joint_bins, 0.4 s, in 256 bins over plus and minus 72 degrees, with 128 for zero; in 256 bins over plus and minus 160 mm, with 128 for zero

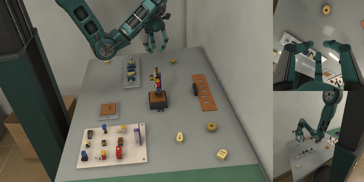R joints -18 13 112 43 -110 122, 394 175 109, -3 0 -100, 13 -99 0, 31, tips 0 -24 152, 20 12 152, -21 12 152. Torso joints 663. Base. Camera 288 -851 622, -1 81 -58, 99 -8 -12

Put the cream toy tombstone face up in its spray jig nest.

154 129 128 126 130 132 53 128 128 128 128 128 128 128 128 128 128 128 128 128
